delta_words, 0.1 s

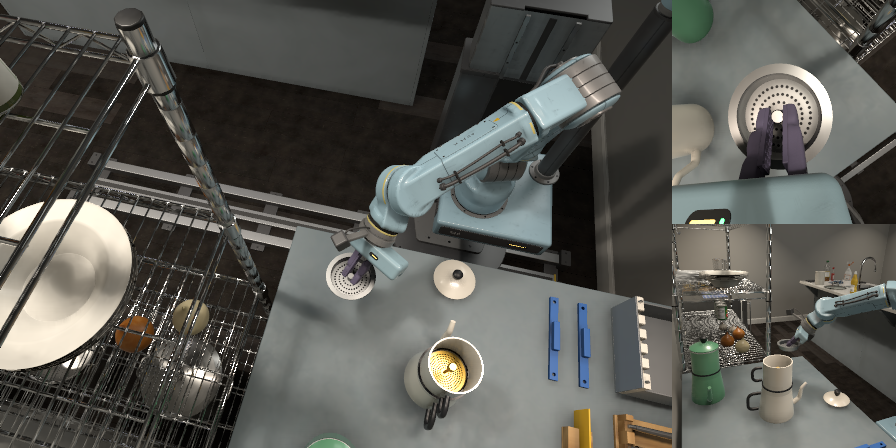R 31 769 288, -47 73 -49, -71 1 70, 11. Camera 918, 0 89 45, 100 0 0

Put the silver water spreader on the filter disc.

R right 32 up 31 near 27 ccw 5 close 11
